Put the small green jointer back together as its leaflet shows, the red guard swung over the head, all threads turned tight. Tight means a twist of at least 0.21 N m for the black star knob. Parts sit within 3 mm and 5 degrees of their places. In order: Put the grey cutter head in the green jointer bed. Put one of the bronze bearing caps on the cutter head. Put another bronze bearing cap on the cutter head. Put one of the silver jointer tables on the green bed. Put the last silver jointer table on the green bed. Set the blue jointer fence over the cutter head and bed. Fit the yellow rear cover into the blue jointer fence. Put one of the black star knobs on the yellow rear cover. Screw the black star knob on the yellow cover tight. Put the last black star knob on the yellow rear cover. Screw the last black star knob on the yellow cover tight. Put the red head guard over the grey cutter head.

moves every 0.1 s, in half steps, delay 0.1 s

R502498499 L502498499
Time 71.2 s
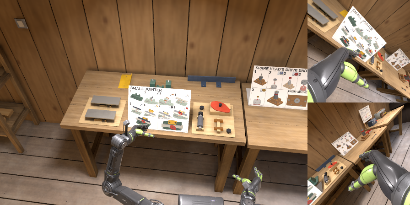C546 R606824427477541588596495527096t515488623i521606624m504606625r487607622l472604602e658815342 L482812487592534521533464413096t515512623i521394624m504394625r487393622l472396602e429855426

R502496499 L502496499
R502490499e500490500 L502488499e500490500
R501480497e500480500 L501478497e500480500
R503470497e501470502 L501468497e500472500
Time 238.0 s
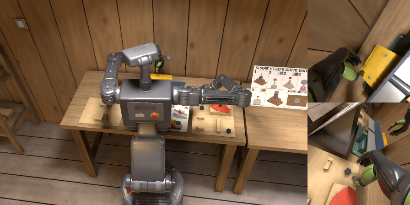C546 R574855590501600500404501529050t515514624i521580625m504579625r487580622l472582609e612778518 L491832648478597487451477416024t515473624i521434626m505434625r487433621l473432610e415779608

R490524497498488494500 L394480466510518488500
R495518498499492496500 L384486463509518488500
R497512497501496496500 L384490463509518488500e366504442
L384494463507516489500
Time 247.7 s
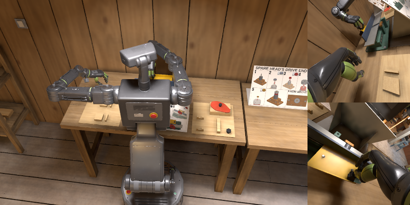C546 R484839643501600505478505403004t516540620i522559623m505559622r490543556l478542551e524784603 L394837621523597511414526456024t515473624i521434626m505434625r487433621l473432610e344780536

Rt499491504i501503502m501502503r500497510l501497509
Rt499491504i501502502m501501503
Rt499494504i501500502m501500503
Rt499501502m500497501
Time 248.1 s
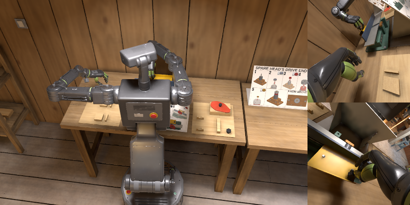C546 R483839643501600506478506403010t515535623i523560625m506559625r490540565l479539559e524784603 L394837621523597511414526456024t515473624i521434626m505434625r487433621l473432610e344780536

Rt500504500i500496500m500495500
Rt500506500i500494500m500494500
Rt500500499i501500500m500502500
R503486497t500494500i500506500m500507500
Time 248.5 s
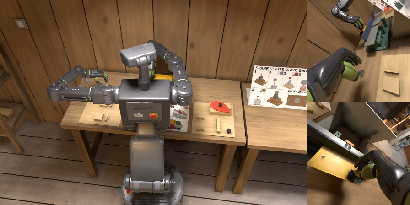C546 R483839643501600506478506403001t515539624i524555626m506554626r490540566l479539560e524784603 L394837621523597511414526456024t515473624i521434626m505434625r487433621l473432610e344780536

R502470495
R501468491497504499500
R502474487497510499500
R501476478493518498500
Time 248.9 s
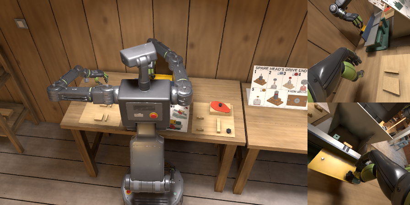C546 R483834642502600504476505403014t515532624i524562626m506561625r490540566l479539560e525782603 L394837621523597511414526456024t515473624i521434626m505434625r487433621l473432610e344780536

R500476470490526495500
R497478456485534495500
R494476443483540495500
R495478440480546497500e568510494
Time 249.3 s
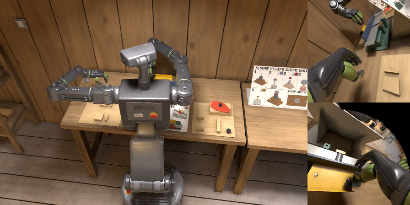C546 R482829634506600495455498411014t515532624i524562626m506561625r490540566l479539560e533782604 L394837621523597511414526456024t515473624i521434626m505434625r487433621l473432610e344780536

R497480446478550499500e567512492
R500488472477552500500e555516488
R505496502475554503500e539520490
R510504539477554506500
